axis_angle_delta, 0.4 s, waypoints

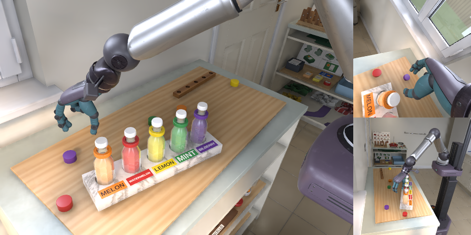R 603 391 1037, 0 0 -100, 84 54 0, 54, tips 16 14 125, 23 82 125, 6 82 125, -10 40 66, -22 39 59. Base. Camera 86 649 1491, 51 -62 -60, -73 -68 7

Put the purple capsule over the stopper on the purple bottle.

position: 9.5 0.0 -12.8; rotation: 0.63 -0.74 -0.21 0.3; gripper: 5.6; thumb: -0.1 -0.2 0.0; index: 0.0 0.0 0.0; middle: 0.0 0.1 0.0; ring: 0.0 0.0 0.0; little: 0.0 0.0 -0.1
base: 0.0 0.0 0.0
